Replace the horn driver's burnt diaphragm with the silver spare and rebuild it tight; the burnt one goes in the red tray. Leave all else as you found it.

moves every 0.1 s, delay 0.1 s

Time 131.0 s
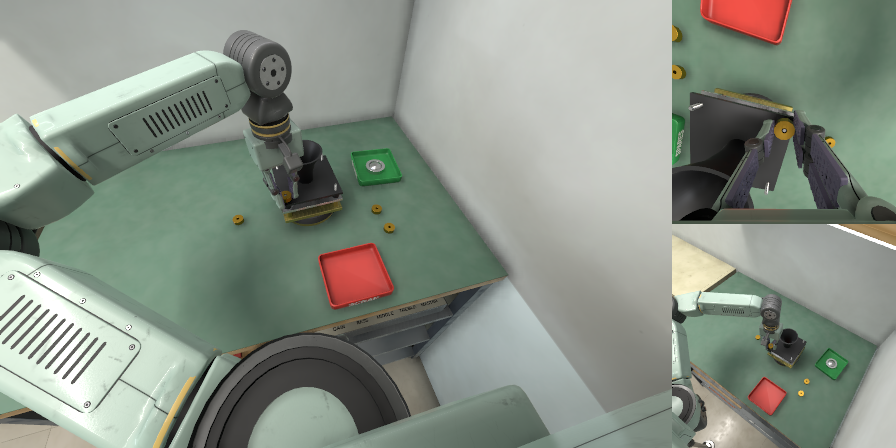C552 R473597351500600500420500439024e415545282 E485552

R500500500500442500500e501495498
R500500500500442500500e501496499
R500500500500442500500e500500500
R499500500500441500500e500499499
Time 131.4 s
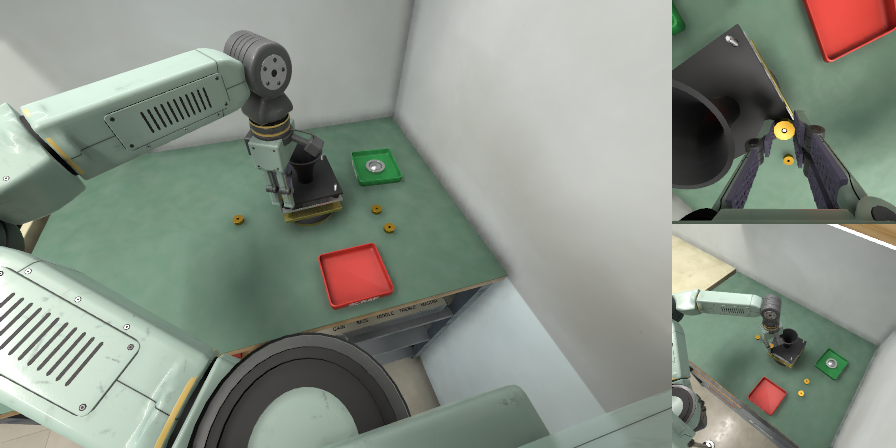C552 R473597351500600500501500400024e416541281 E485552

R499500500500442500500e500502501
R499500500500442500500e500500500
R500500500500443500500e499503501
R500500499500443500500
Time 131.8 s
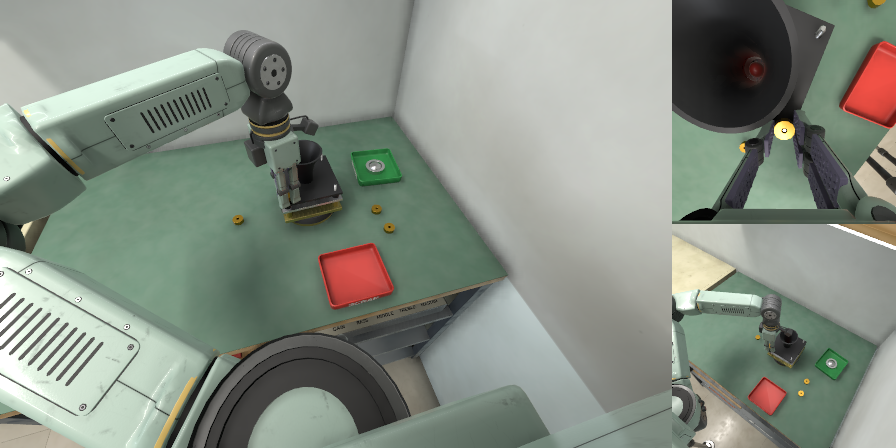C552 R473597351500600500575500433024e416541281 E485552

R500500499500443500500e500501500
R500500499500442500500e500499499
R500500499500442500500e498505501
R500500499500443500500e500499499
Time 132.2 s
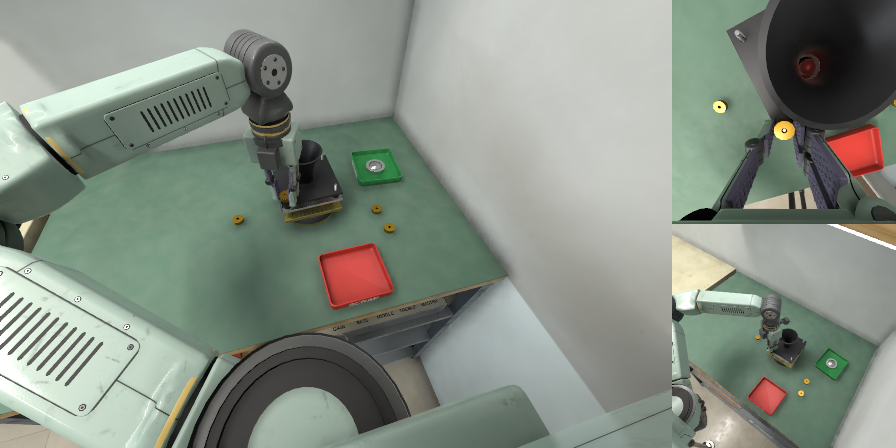C552 R473597351500600500600500509024e416541281 E485552

R500500499500443500500e499504501
R500500499500442500500e500499499
R500500499500442500500e500500500
R501500499500443500500e500498499
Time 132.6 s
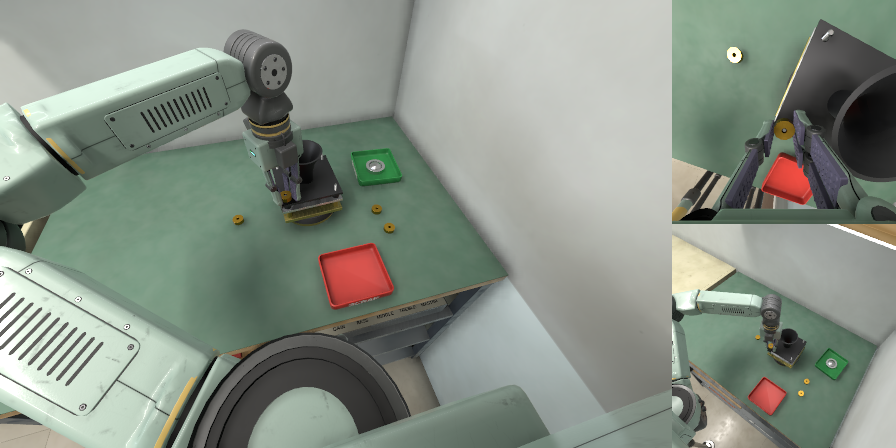C552 R473597351500600500569500573024e416541281 E485552

R501500499500443499500e499502500
R501500499500441500500e500501501
R501500499500446500500
R501500500500465500500
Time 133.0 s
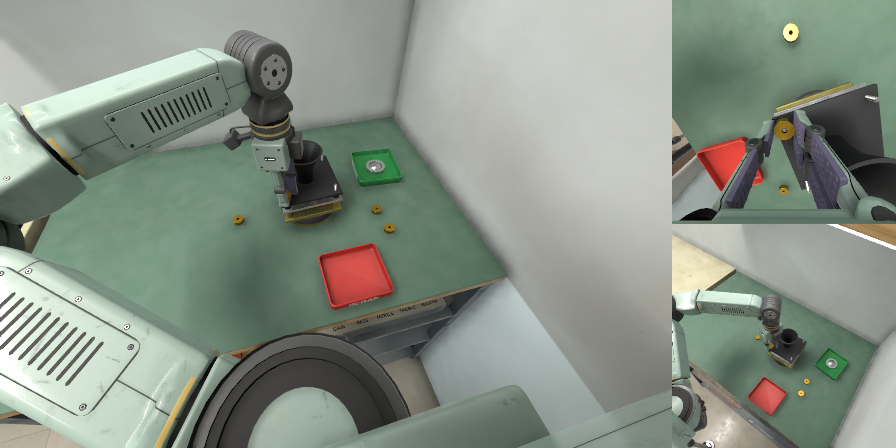C552 R473597351500600500494500600024e416541281 E485552

R500500500500486500500
hold
hold
R501500500500502500510
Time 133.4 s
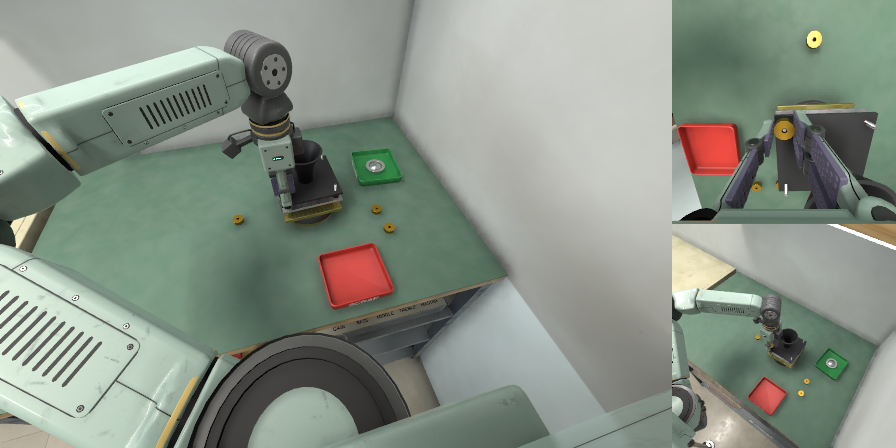C552 R473597351500600500473500596024e417538280 E485552

R501500500500508500507
R500500500501526499500
R499500500502545499500
R499500500503554500500
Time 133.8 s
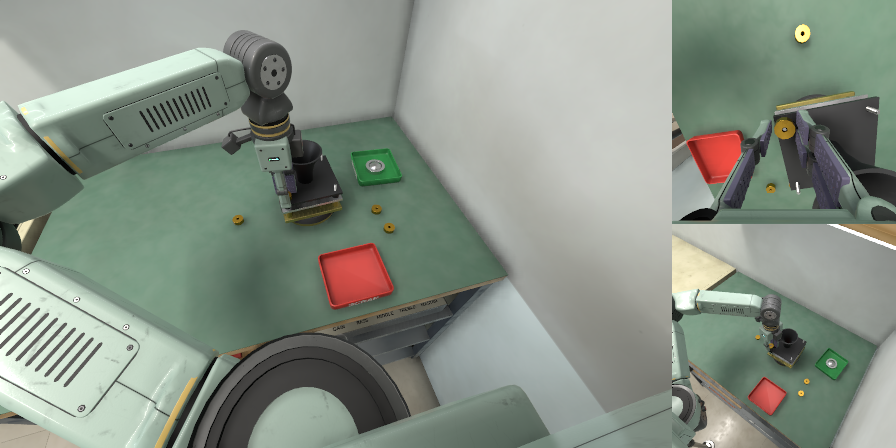C552 R473597351501600501498499600031e416540281 E485552

R500500500503556500500e493525503
R501500500503557501500
R500501500503557501500
R500500500502557502500
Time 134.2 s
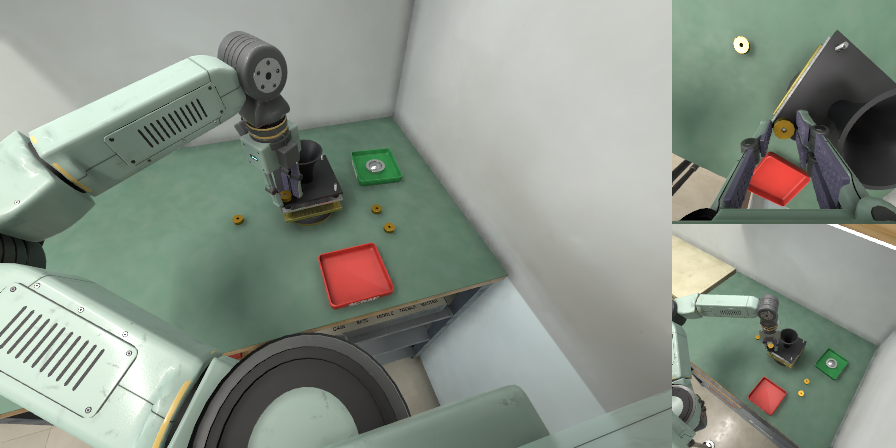C552 R473596351502600504578496563031e412551282 E485552

R500500500501556502500e499508503
R500500500501556503500e500500501
R500500500502556503500
R500500500501556502500e500502501
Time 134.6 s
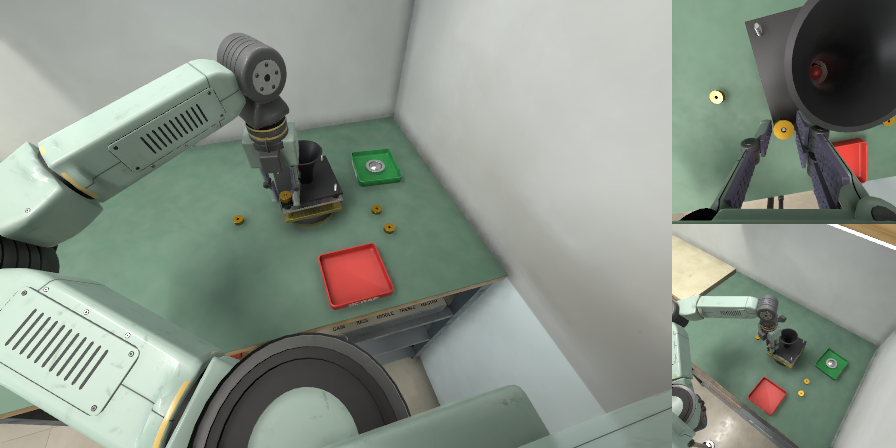C552 R473597351502600505599498488031e412554283 E485552

R500501500501557502500e500499499
R500500500502557503500
R500500500502556503500e500498499
R500500500501557503500e500497499
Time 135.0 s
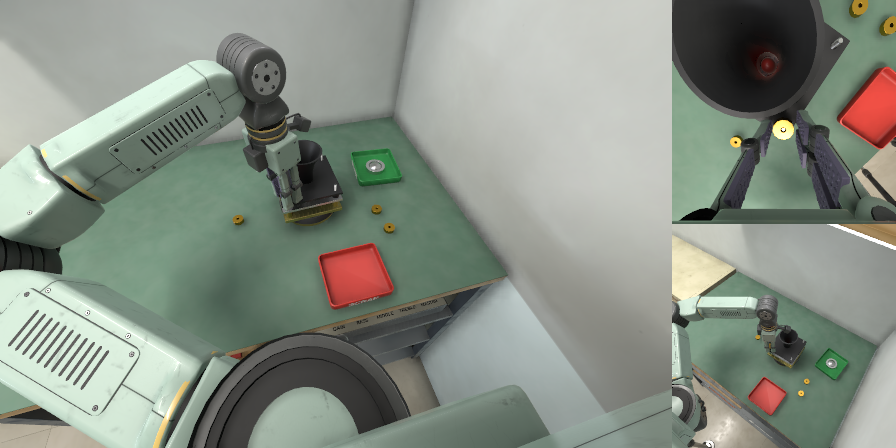C552 R473597351502600505559502420031e412555283 E485552

R500500500501557503500e500500500
R500500500501556502500e500498499
R500500501501557502500
R500500500501557503500e499504501
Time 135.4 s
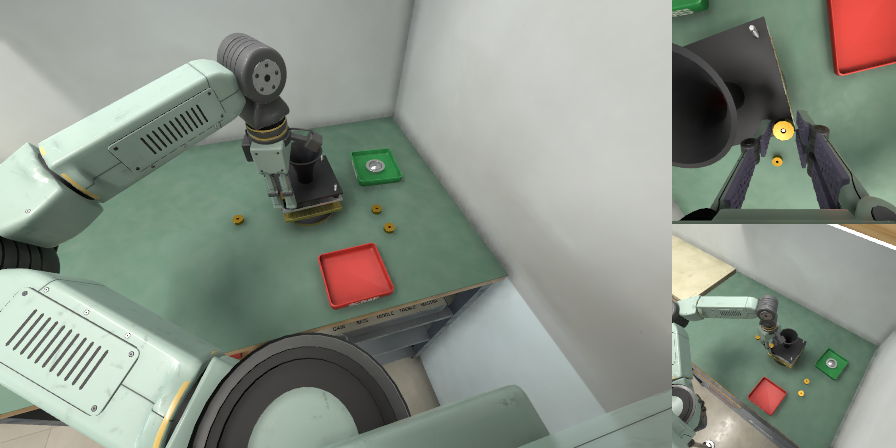C552 R473597351502600504483505402031e412554283 E485552

R500501500501557503500e500498499
R500500500501557503500
R500499500500556503500e502493501
R500500500499557502500e502495502
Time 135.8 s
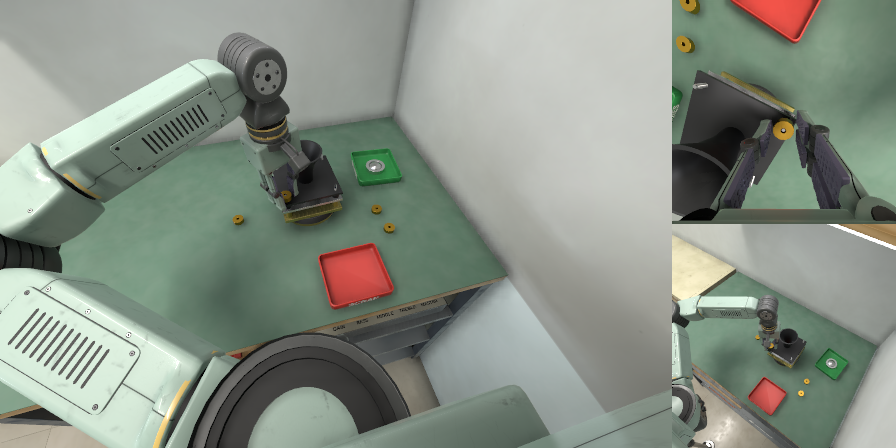C552 R473597351502600504416504445031e412554283 E485552

R500500500498557503500e503492503
R501500500498557502500e503496505
R501500500498553502484
R500500500499537501500
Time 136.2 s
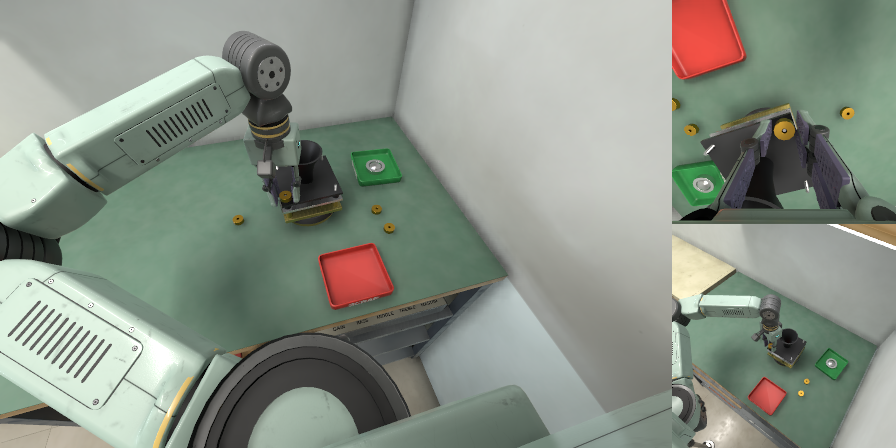C552 R473597351500600500402500522031e413553285 E485552

R500500500500514500500
R500500500500482500500
R500499500500457500500
R500499500500444500500e503479493
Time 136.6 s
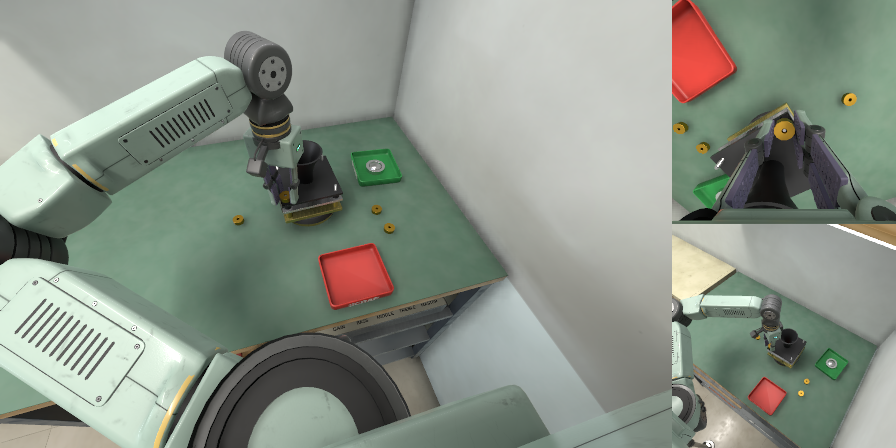C552 R473597351500600500400500507024e414552285 E485552

R500499500500442500500
R500499500500443500500
R500499500500443500500
R500499500500442500500e503487496
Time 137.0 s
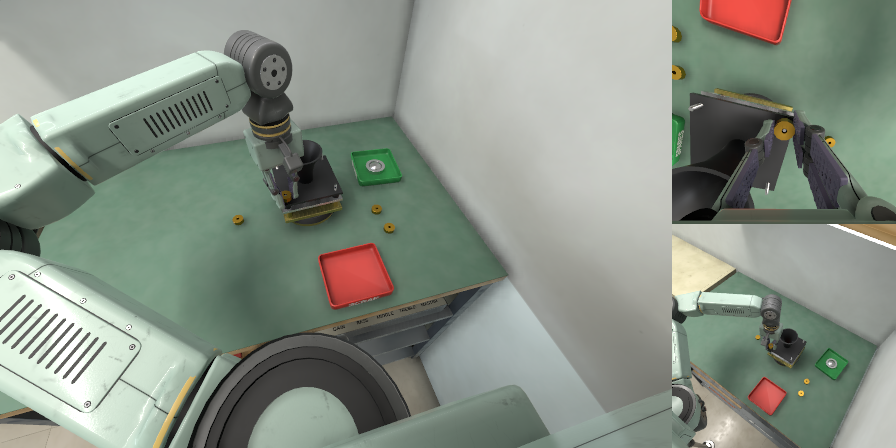C552 R473597351500600500427500432024e415543282 E485552

R500499500500442500500e502493498
R500499500500442500500e500500500
R499499500500443500500e500500500
R499499500500442500500e501496499
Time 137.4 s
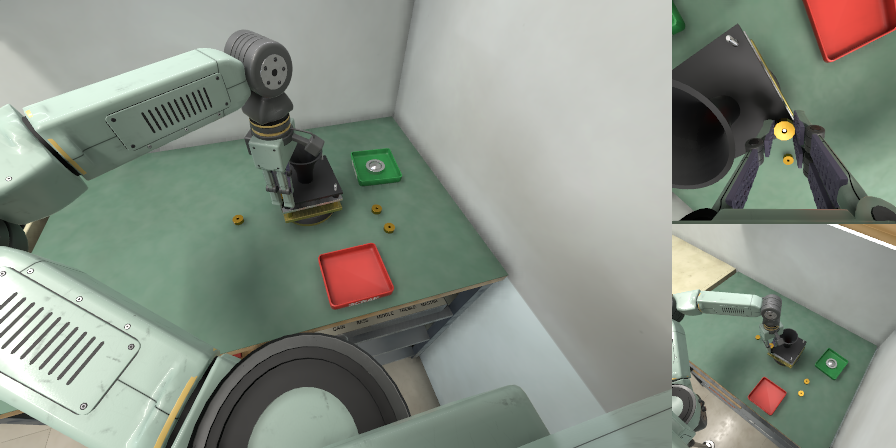C552 R473597351500600500501500400024e416541282 E485552

R499499500500443500500e500499499
R499499500500441500500e500499499
R500499499500442500500e499503500
R500499499500443500500
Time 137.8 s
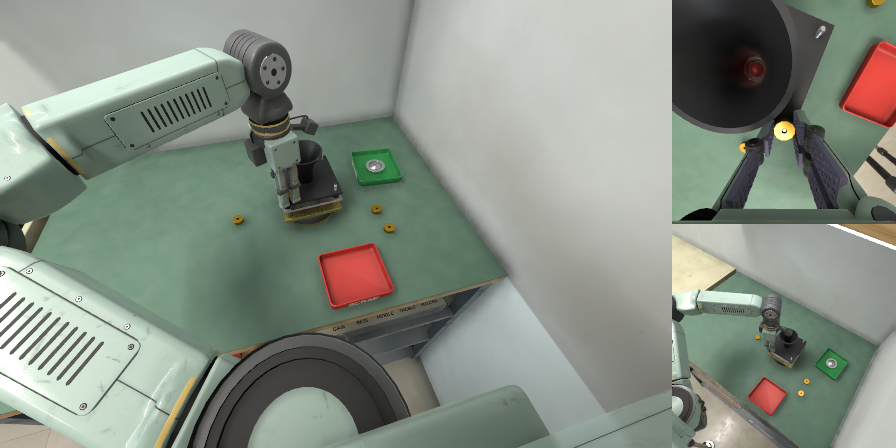C552 R473597351500600500574500433024e416541281 E485552

R500499499500442500500e500500500
R500499499500441500500e500498499
R500499499500442500500e499504501
R500499499500443500500e500499499
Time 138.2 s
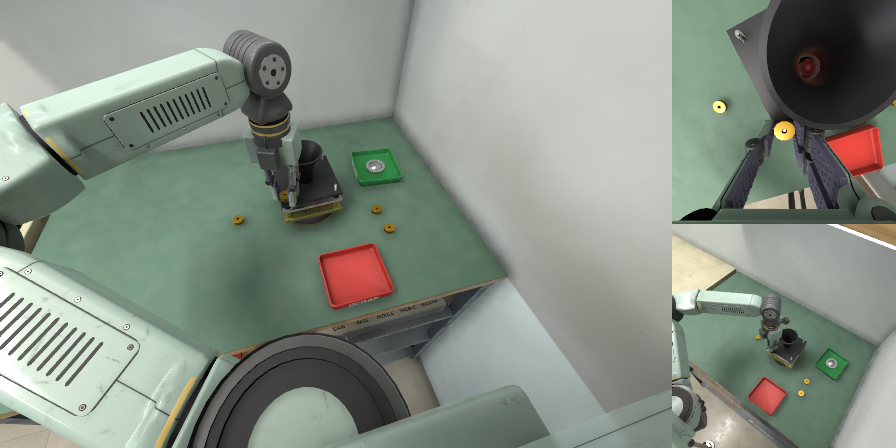C552 R473597351500600500600500508024e416541281 E485552

R500499499500442500500e499504501
R500499499500443500500e501498500
R501499499500443500500e499503501
R501499499500443500500e500498499
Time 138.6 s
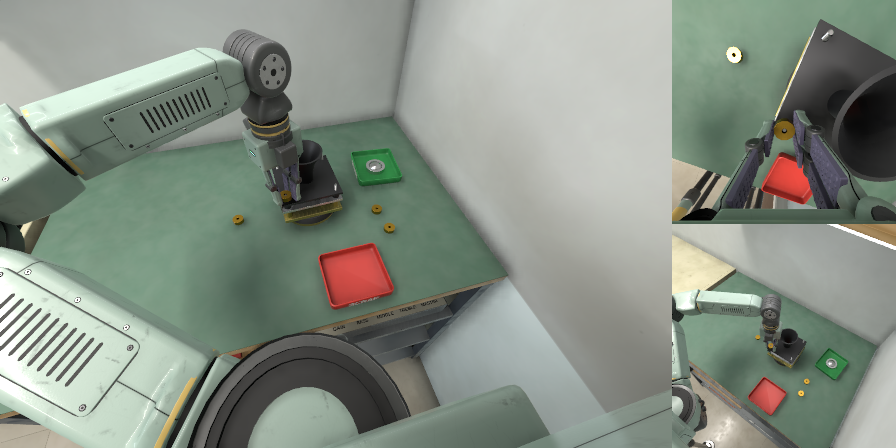C552 R473597351500600500562500578024e416541281 E485552

R501499499500441500500e500500500
R501499499500442500500e501498500
R501499500500446499500
R501499500500465499500
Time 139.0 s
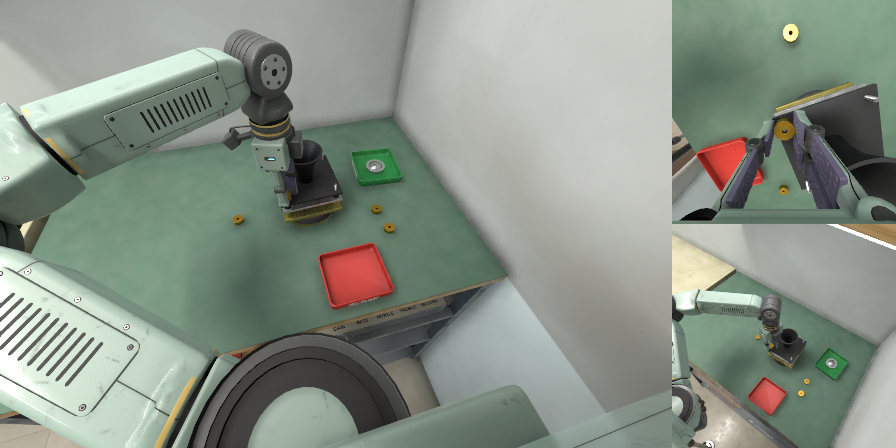C552 R473597351500600500486500599024e416539281 E485552

R501499500500486500500
hold
hold
R500499500500502500510
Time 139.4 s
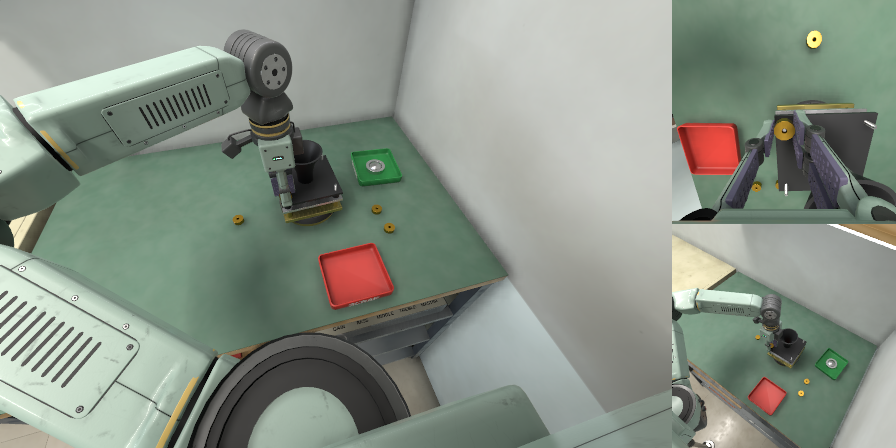C552 R473597351500600500473500596024e417538280 E485552

R500499500500508500507
R500499500501526499500
R500500500502545499500
R500501500502555500500e491526503
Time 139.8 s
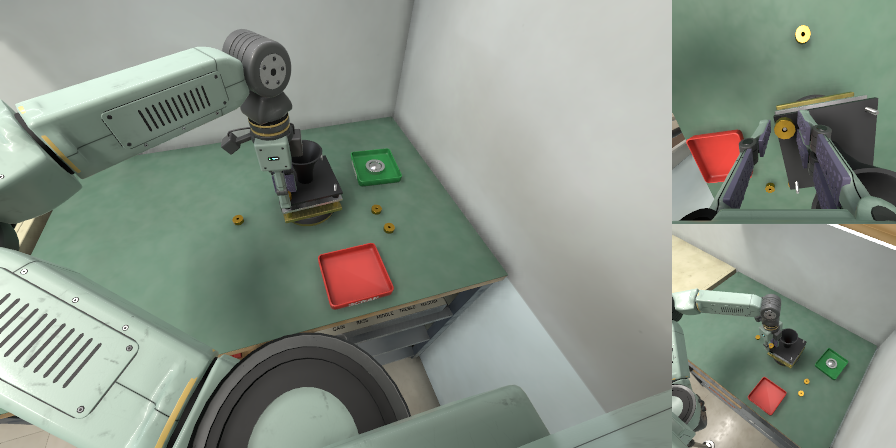C552 R473596351501600501507499600034e415542281 E485552

R500501500503557501500
R500500500503556501500
R500500500503556501500
R500500500502556502500
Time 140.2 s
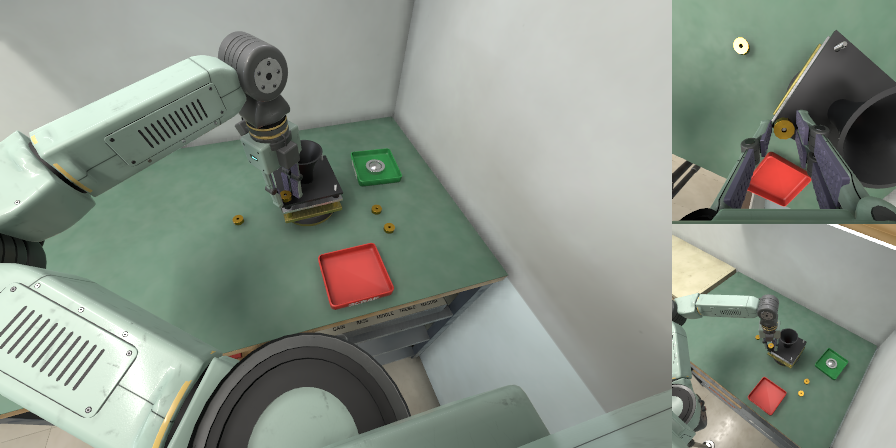C552 R473596351502600504577496564031e412551282 E485552

R500500500501558502500e499509503
R500500500501556503500e500502501
R500500500501556503500
R500500500501557502500e500498499
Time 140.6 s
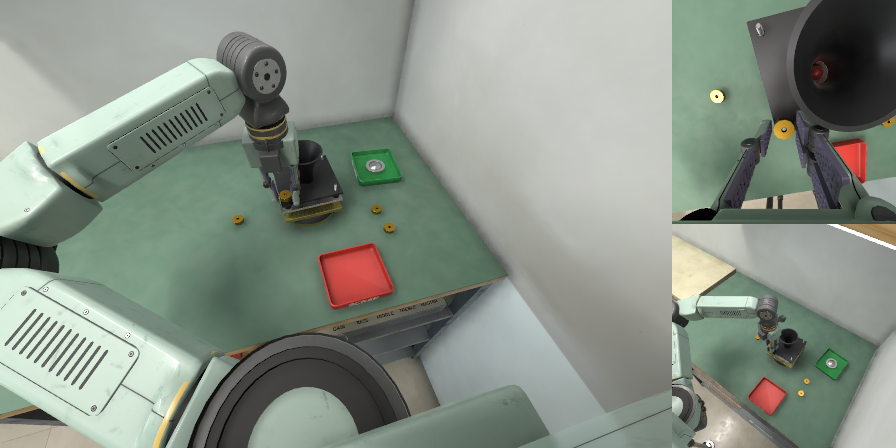C552 R473596351502600504599499488031e412554283 E485552

R500500500501557502500
R500500500502555502500e499504500
R500501500502556502500e500498498
R499500501502558503500
